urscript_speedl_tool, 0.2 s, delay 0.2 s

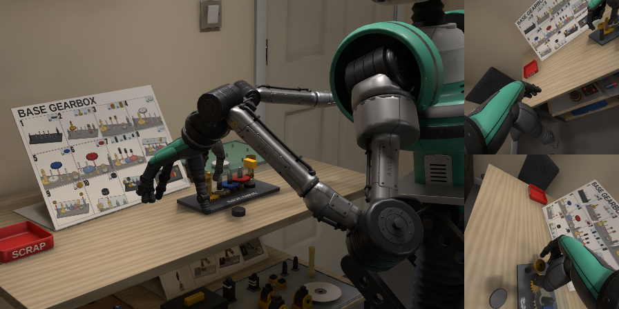R -67 488 1490, 1 100 -1, -98 0 -17, 24, tips 15 21 124, 15 75 125, 6 43 74, -10 40 66, -21 39 60. L -94 405 1098, 0 100 0, 80 0 -59, 96, tips 15 12 123, 21 -106 124, 4 -106 125, -13 -107 122, -28 -104 102. Base. Camera 580, 0 28 96, 100 0 0

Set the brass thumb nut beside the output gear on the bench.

speedl(in_tool([0.000, 0.000, 0.000, 0.00, 0.00, 0.00]), a=5) # right
rq_move(209) # right
set_thumb([0.000, 0.020, 0.000]) # right
set_index([0.000, -0.019, 0.000]) # right
set_middle([0.000, 0.000, 0.000]) # right
set_ring([0.000, 0.000, 0.000]) # right
set_little([0.000, 0.000, 0.000]) # right
speedl(in_tool([0.000, 0.000, 0.000, 0.00, 0.00, 0.00]), a=5) # left
rq_move(0) # left
set_thumb([0.000, 0.000, 0.000]) # left
set_index([0.000, 0.000, 0.000]) # left
set_middle([0.000, 0.000, 0.000]) # left
set_ring([0.000, 0.000, 0.000]) # left
set_little([0.000, 0.000, 0.000]) # left
set_base([0.000, 0.000, 0.00])
